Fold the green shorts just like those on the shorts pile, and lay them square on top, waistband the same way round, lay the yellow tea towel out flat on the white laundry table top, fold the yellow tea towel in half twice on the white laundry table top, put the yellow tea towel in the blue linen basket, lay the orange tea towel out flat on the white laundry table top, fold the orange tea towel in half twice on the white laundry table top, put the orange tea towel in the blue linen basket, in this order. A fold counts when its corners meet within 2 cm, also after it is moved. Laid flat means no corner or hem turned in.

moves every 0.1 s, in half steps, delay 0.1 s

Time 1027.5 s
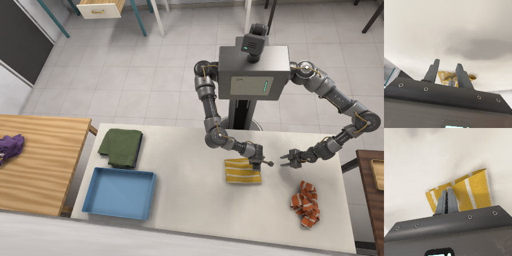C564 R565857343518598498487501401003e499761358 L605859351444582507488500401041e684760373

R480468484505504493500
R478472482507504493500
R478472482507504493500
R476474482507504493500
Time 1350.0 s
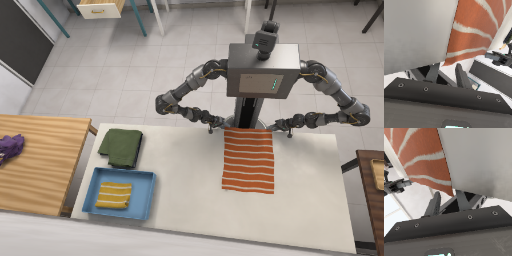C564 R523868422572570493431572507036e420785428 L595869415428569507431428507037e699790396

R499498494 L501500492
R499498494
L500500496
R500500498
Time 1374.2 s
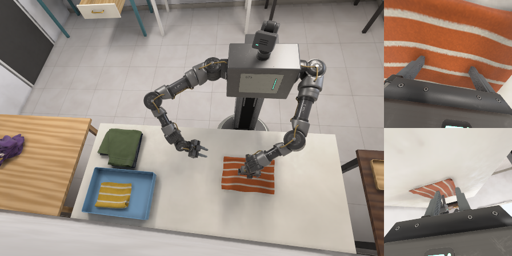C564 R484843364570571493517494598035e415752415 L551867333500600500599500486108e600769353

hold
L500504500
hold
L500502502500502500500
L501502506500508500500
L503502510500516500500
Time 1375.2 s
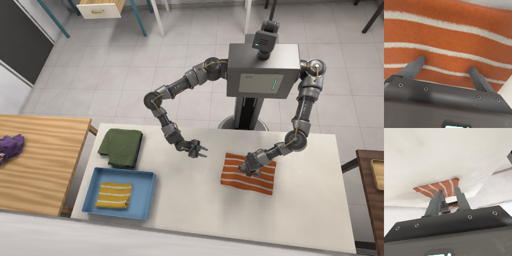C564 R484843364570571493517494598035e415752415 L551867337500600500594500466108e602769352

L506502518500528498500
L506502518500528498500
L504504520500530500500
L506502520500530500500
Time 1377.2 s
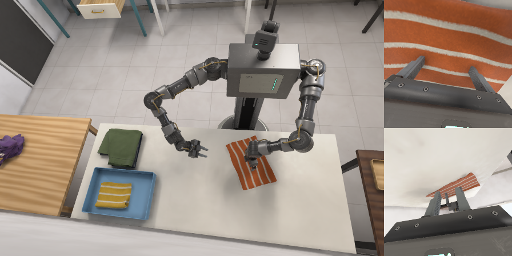C564 R484843364570571493517494598035e415752415 L555867356500600500518500402108e605764350

L507502525500528500500
L509502527500526500500
L507502527500524500500
L507502527500522500500
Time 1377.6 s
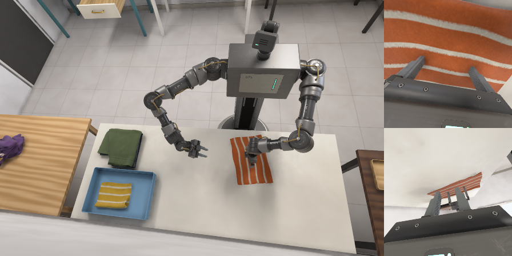C564 R484843364570571493517494598035e415752415 L557867361500600500500500400108e605763349

L507502529500522498500
L507502529500518498500
L505502530
L505502526
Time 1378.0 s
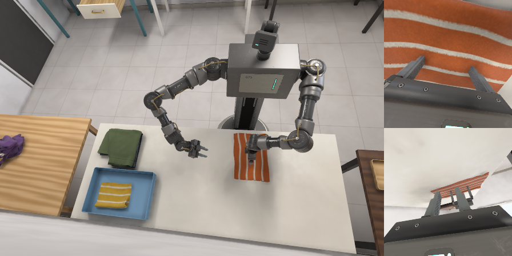C564 R484843364570571493517494598035e415752415 L558867367501600500488500401108e605763350

L504502522
L503502514
L501502508
hold
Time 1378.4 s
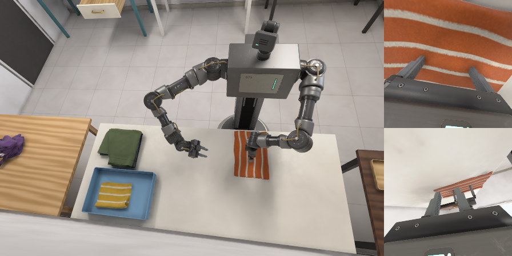C564 R484843364570571493517494598035e415752415 L558867370501600500488500401108e604764350

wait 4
L500502502
L501502506
L501502510
L502502516500502500500
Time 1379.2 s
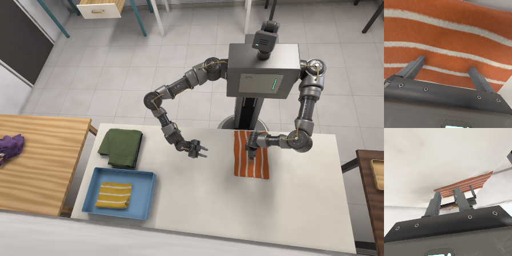C564 R484843364570571493517494598035e415752415 L558867371501600500488500401108e604764350

L502502518
L502502520
L502502520
L502502520500502500500
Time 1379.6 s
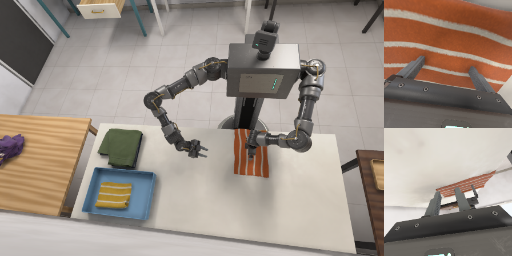C564 R484843364570571493517494598035e415752415 L558867375501600500487500401108e603765351

L502502518
L501502514
L501502510
hold
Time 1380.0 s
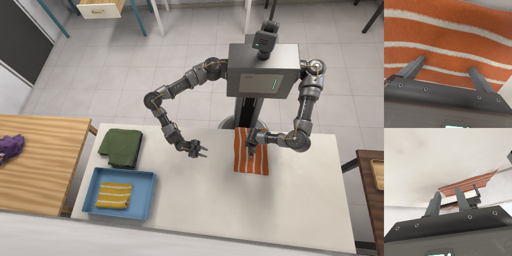C564 R484843364570571493517494598035e415752415 L559867378501600500486500401108e603766351

hold
hold
R507500507494494501500 L502490502
R514500517488488501500 L502476502500502502496
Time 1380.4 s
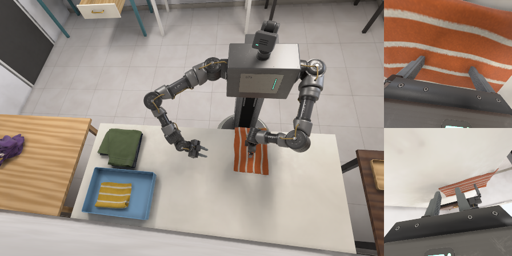C564 R485843365570571493515495599035e415752415 L559867378501600500486500401108e603766351

R521502528482482502500 L504464500499508506500
R525502534478478502500 L508460501497516508488
R528502535476476502500 L515462505497524512500
R528504535476476502500 L519466510496528517493
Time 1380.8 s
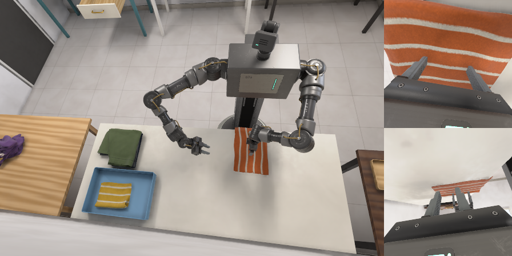C564 R489843371570571493500510599035e414752418 L561859379495600499476497403096e608760348

R528506537476476502500 L525472514496530519500
R528506537476476502500 L532474519496532519492
R526504538476478502500 L536476523496532519500e573494489
R526506538478476502500 L537478524496532520492e580498494
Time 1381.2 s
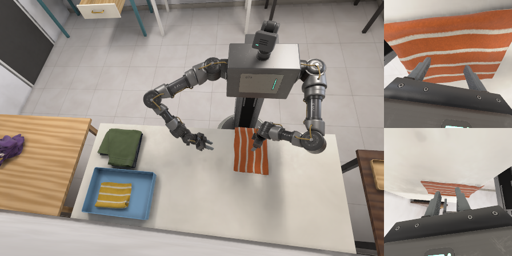C564 R495844379570571492483527595035e413754420 L567853382481598498455490411081e621758346

R526508540476476502500 L539480526496532520500e591510501
R528506537476476502500 L539484526498530518493e595518507
R528506537476476502500 L539490526498532518500
R530508537478476502500 L535496527496532519495
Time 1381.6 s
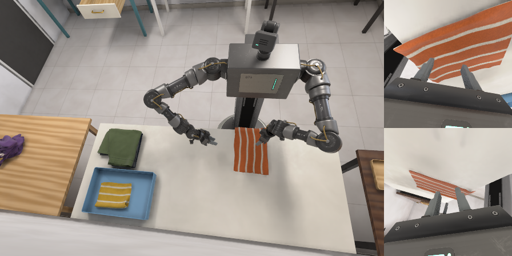C564 R501846387570571492466542584035e413756421 L575850388467594502438480424066e641761346

R532508539478478502500e501522508 L533498527492530519500
R534508539476478500500e501530514 L533500527488530517495
R534508539476478500500e503526508 L533500527484530518500
R534506539478478502500e506522499 L533502527484528518495
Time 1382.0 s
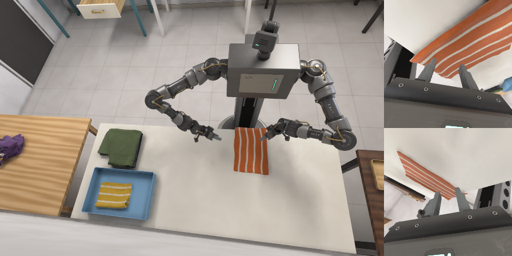C564 R508848395571570492453555569035e413761423 L582849393456590503427466441056e663770354

R538506538478478502500 L535504529484528518500
R540508538476476502500 L537504528484528520495
R540510538476476500500 L535504531484528520500
R540510542478476500500 L533504533482530518495
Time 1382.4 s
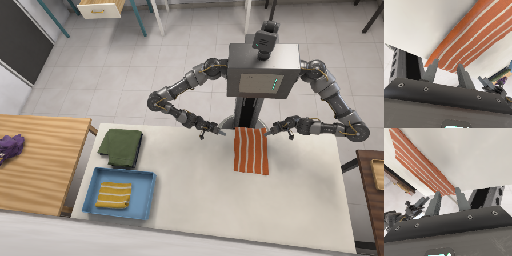C564 R516849403571570492442564549035e415766421 L589850399445583503423450461046e687779373

R538510540478478502500 L527504533482530518500
R538512540476478502500 L523506534482530518496
R538516542476478500500 L519506534482528520500
R539518544478478500500 L516508535482528520500
